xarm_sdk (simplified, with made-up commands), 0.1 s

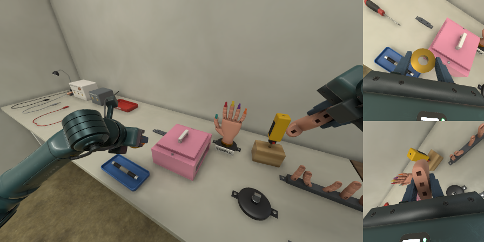R 395 -337 312, 65 -21 -73, -72 -48 -51, 28. L 472 146 185, 71 -12 -70, -15 -99 1, 54. Base. Camera 119 -1 476, 85 -1 -53, -1 -100 0
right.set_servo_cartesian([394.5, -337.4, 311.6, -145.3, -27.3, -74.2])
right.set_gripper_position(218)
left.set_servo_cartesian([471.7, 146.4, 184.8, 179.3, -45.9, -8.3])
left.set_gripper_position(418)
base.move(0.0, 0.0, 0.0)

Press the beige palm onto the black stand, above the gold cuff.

right.set_servo_cartesian([394.0, -337.1, 312.3, -145.2, -27.4, -74.3])
right.set_gripper_position(0)
left.set_servo_cartesian([471.2, 146.6, 185.4, 179.2, -46.0, -8.2])
left.set_gripper_position(341)
base.move(-22.4, -29.9, -6.0)
